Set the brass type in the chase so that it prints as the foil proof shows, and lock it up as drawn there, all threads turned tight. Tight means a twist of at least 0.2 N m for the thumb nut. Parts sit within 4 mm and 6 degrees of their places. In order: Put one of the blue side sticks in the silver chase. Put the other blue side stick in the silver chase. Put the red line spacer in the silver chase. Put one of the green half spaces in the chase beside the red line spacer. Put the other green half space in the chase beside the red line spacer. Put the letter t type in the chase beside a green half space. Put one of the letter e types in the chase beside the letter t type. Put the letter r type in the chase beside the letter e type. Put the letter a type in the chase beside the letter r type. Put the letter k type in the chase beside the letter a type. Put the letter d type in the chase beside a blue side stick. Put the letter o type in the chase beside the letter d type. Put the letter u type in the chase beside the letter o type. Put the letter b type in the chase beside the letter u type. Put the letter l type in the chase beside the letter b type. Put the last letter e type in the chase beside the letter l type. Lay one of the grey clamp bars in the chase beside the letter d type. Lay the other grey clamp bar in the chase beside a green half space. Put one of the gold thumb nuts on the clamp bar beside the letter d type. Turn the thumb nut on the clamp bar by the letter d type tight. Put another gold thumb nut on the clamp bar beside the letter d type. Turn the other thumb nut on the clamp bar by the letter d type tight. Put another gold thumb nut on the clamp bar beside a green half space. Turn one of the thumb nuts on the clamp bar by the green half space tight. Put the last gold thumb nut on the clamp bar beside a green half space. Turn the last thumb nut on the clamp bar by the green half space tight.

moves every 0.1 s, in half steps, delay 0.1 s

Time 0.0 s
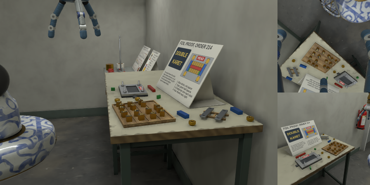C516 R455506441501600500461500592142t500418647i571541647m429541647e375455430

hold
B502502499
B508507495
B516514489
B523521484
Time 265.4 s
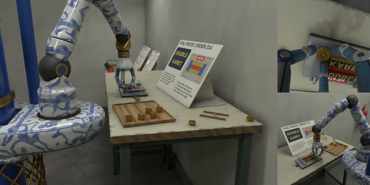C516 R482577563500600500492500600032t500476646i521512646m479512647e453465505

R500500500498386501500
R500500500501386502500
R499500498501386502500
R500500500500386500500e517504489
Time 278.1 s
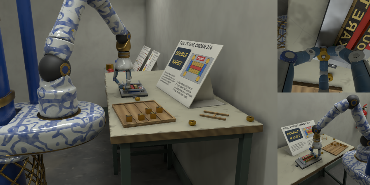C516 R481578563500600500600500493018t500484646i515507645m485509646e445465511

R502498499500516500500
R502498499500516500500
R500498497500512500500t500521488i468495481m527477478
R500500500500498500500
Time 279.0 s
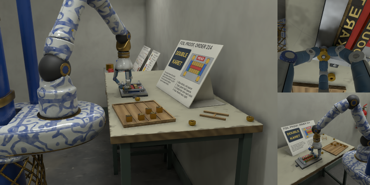C516 R482578564500600500599500487018t500484646i514508645m484509647e445465511

R502498499500514500500
R500500497500516500500
R500498497500514500500
R500500500500496500500
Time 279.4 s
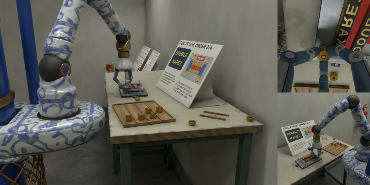C516 R482578564500600499598500479018t500484645i515508645m484509647e445465511

hold
hold
hold
hold
R502498499500506500500
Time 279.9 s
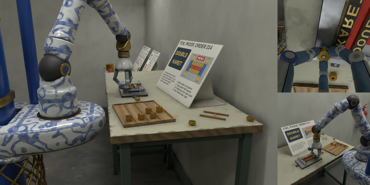C516 R482578564500600499598500483018t500484645i514508645m484509647e445465511

R502498499500512500500
R502500499500516500500
R500498500500516500500i469495482m528477477
R500500500500496500500
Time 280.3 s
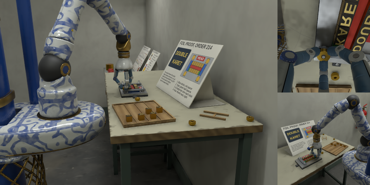C516 R482578564500600499597500474018t500484645i514508645m484509647e444465512

hold
hold
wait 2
R502498499500506500500
R502498499500512500500
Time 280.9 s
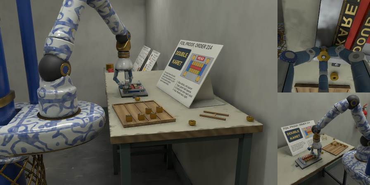C516 R482578564500600499598500479018t500484645i514509645m484508647e444465512

R502500499500516500500
R500500500500516500500
R500500500500496500500
hold
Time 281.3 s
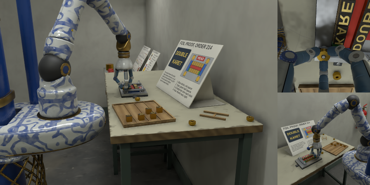C516 R482578564500600499596500470018t500484645i514508645m484509647e444465512

hold
hold
hold
R502500499500508500500t500520489i470495482m529477476
R502498499500514500500
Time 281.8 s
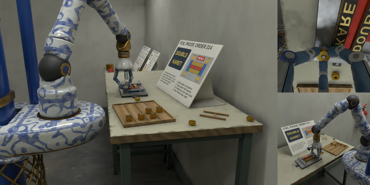C516 R482578564500600499597499474018t500484646i514508645m484508647e444465512

R502498499500516500500
R500500500500514500500
R500500500500496500500
hold
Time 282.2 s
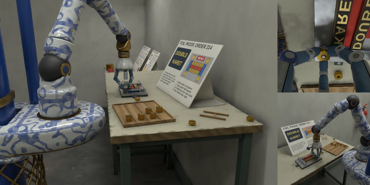C516 R482578564500600499594499467018t500484646i514508645m484509647e444465512

hold
hold
hold
R500498500500508500500
R502498499500514500500
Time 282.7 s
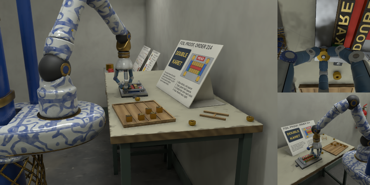C516 R482578564500600499595499470018t500484646i514508645m484509647e444465512

R502500499500516500500i470497483
R500498500500514500500
R500500500500494500500
hold
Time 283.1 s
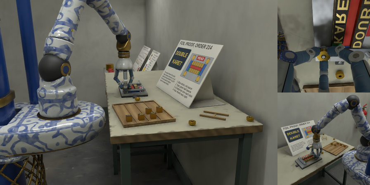C516 R482578564500600498593499462018t500484646i514508645m485509647e444465512

hold
hold
hold
R500500500500508500500
R500498500500514500500
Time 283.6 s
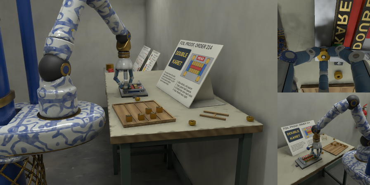C516 R482578564500600498595499467018t500484646i514508645m484509647e444465512

R502498499500516500500
R500498500500516500500
R500500500500494500500
hold
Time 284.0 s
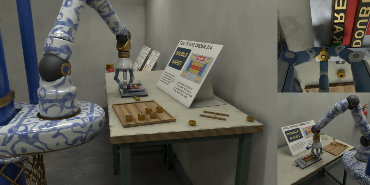C516 R482578564500600498591499459018t500484646i514508646m485510647e444465512

hold
hold
hold
R500500500503498500500t500510496i484497493m516487490
R500498500503492500500t500501500i499500500m501500500
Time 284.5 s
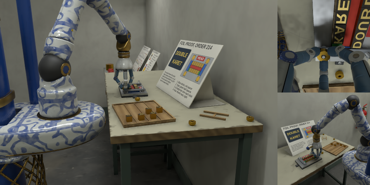C516 R482578564500600498593499464018t500484646i514508646m484509647e444465512

R500498500503488500500t500499500i501501500m499500500
R500500500502486499500t500499500i501501500m499500500
R500500500500488500500t500498499i501501499m499500499
R500496500500490500500t500498499i502502499m499501499
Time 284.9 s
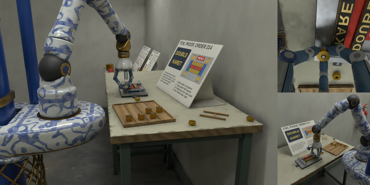C516 R482578564501600500596500473023t500481646i516509646m482510647e444465511

R502482499t500490500i508505500m493505499
R504466495500494500500i508505501m491506500
R513454480500482500500i507504501m494504500
R522452466501462502500m497501500
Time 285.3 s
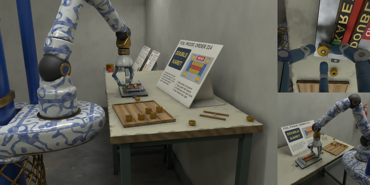C516 R482573563500600500598500479039t500472646i523513646m475515647e443464509

R529464455500436503500m500499500
R530484454498418501500
R530496457500410500500
R530500457500406500500
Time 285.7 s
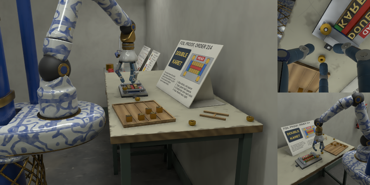C516 R489567553500600500593500536042t500471646i525514646m474514647e444460500

R528502458500404500500
R527508459500406500500
R526518462500408500500
R523530465500414500500
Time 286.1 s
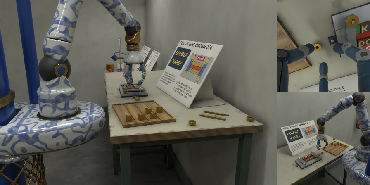C516 R495569544500600501549499587042t500471646i525514646m474514647e447460496

R516540475499430498500
R511544484499448498500
R505540494500472500500
R500530497
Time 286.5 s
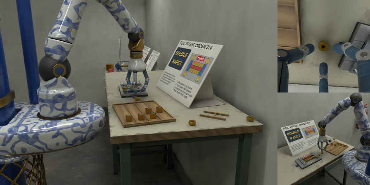C516 R497578540500600500512500599042t500471646i525514646m474514647e453462497

R499516498
hold
hold
hold
R503506500
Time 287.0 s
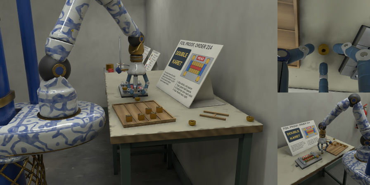C516 R497580540500600500512500599042t500471646i525514646m474514647e454463497

R503514500500498500500
R503520500
R501524502498498501500
R501520502
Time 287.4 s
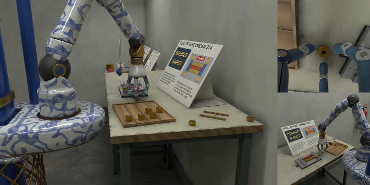C516 R498584540499600500511500599042t500471646i525514646m474514647e456464499

R500514500
hold
hold
hold
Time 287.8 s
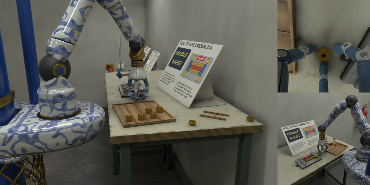C516 R498586540499600500511500599042t500471646i525514646m474514647e457465500

Rt500504500i496498500m505498500
hold
Rt500504500i496498500
Rt500504500i496498500m504497500
Rt500504500i496498500m504497500
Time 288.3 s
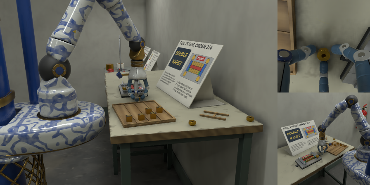C516 R498586540499600500511500599033t500475646i521512646m479512647e457465500

Rt500504500i496498500m504497500
Rt500504500i496498500m505498500
Rt500504500i496497500m505498500
Rt500504500i496497500m505498500
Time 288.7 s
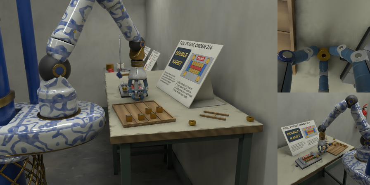C516 R498586540499600500511500599022t500481647i517510647m484510647e457465500

Rt500501500i499499500m502499499
Rt500504498i494497497m507496496
Rt500508496i489494494m512493493
Rt500511495i486492492m514491492
hold
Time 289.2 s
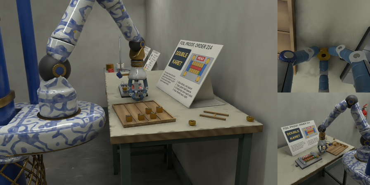C516 R498586540499600500511500599020t500482646i516509646m485509647e457465500

R500490500i487494493
R500472500
R501452502500486500500i488494494
R502438503500462500500
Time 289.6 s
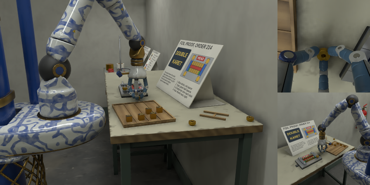C516 R498582540499600500510500599020t500482646i515509646m484509646e455463498

R503438510500436500500
R505448519500414500500
R508464527500402500500
R510476533500398500500
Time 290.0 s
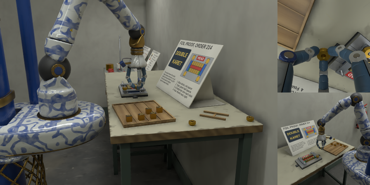C516 R499570543500600500460500592020t500482646i515508646m484509646e453461494

R510486535501398502500
R510492535501400502500
R510496535500400500500e523514513
R508498537500398500500
